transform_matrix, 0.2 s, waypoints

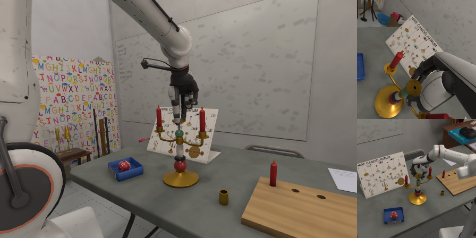R 545 279 261, -1 -1 -100, 70 71 -1, 46, tips 23 32 177, 34 99 178, 9 99 177, -14 61 79, -31 59 72. Base. Camera 127 -311 378, 57 81 -16, 81 -58 -3
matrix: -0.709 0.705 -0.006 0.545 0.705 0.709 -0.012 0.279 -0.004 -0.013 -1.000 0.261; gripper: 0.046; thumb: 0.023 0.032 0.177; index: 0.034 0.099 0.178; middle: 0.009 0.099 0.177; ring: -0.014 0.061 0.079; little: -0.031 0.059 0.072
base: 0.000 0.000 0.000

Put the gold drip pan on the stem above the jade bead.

matrix: -0.709 0.705 -0.006 0.545 0.705 0.709 -0.012 0.279 -0.004 -0.013 -1.000 0.251; gripper: 0.031; thumb: 0.025 0.058 0.171; index: 0.032 0.085 0.175; middle: 0.008 0.088 0.174; ring: -0.015 0.061 0.080
